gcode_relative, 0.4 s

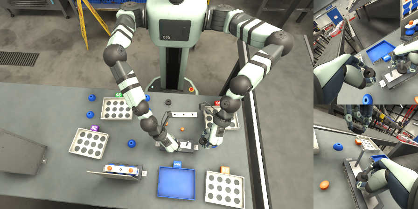R 618 49 917, -21 33 -92, 82 58 1, 16, tips 13 19 104, 13 58 105, 5 38 55, -8 36 49. L 617 154 1006, 2 -36 -93, -100 -9 2, 16, tips 13 -19 104, 12 -59 105, 6 -37 56, -8 -35 50. Base. Camera 828 13 1771, -43 -8 -90, -10 99 -4

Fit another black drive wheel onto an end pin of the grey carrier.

T1 G91 G1 X0.6 Y-0.4 Z-2.4 A0.0 B0.0 C0.0 S18.5
T1 M100 (thumb) 0.0 -7.5 1.4
T1 M100 (index) -0.6 8.1 1.4
T1 M100 (middle) 0.0 -0.6 1.0
T1 M100 (ring) 0.0 -0.6 1.0
T2 G91 G1 X0.0 Y0.0 Z0.0 A0.0 B0.0 C0.0 S0.7
